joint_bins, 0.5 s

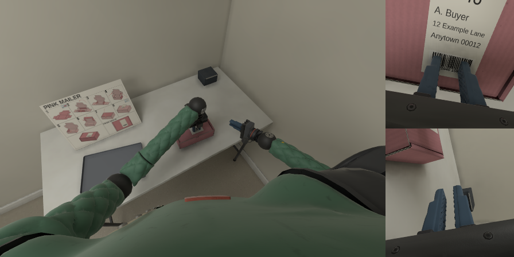R joints -25 48 -10 114 -43 8 -7, 561 -355 135, 82 53 -23, 24 5 97, 12. L joints 25 5 -55 94 24 -104 69, 601 -156 85, 0 0 -100, 20 -98 0, 26. Torso joints 916. Base. Camera 125 -22 880, 52 -12 -85, -23 -97 0

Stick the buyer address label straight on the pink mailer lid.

128 128 128 128 128 128 128 28 131 128 129 136 132 118 131 60 128 128 128 128
